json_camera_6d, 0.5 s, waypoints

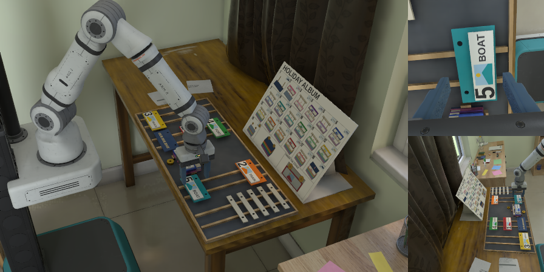R -28 129 1571, -1 79 61, -92 23 -32, 67. Camera 1112, 1 -80 -60
{"arm": {"position": [-0.028, 0.129, 1.571], "rotation": [0.394, 0.565, -0.725, -0.919, 0.229, -0.320], "gripper": 0.067}}

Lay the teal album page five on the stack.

{"arm": {"position": [-0.028, 0.159, 1.587], "rotation": [0.394, 0.559, -0.729, -0.919, 0.229, -0.320], "gripper": 0.067}}
